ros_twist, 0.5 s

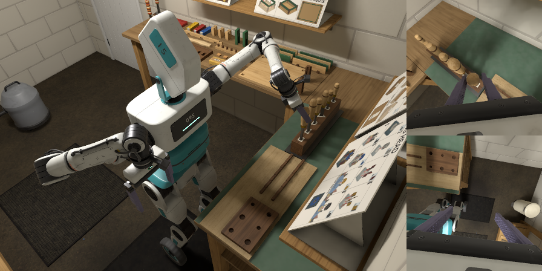R 290 -325 346, 0 0 -100, 1 -100 0, 128. L 453 401 234, 35 36 -86, 71 -70 -1, 45. Base. Camera 855 -605 1182, -52 48 -71, 75 65 -10

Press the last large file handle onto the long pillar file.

right_twist: {linear: {x: 0.000, y: 0.000, z: 0.000}, angular: {x: 0.00, y: 0.00, z: 0.00}}
right_gripper: {position: 0.128}
left_twist: {linear: {x: -0.021, y: -0.020, z: 0.049}, angular: {x: 0.00, y: 0.00, z: 0.00}}
left_gripper: {position: 0.045}
cmd_vel: {linear: {x: 0.000, y: 0.000}, angular: {z: 0.000}}
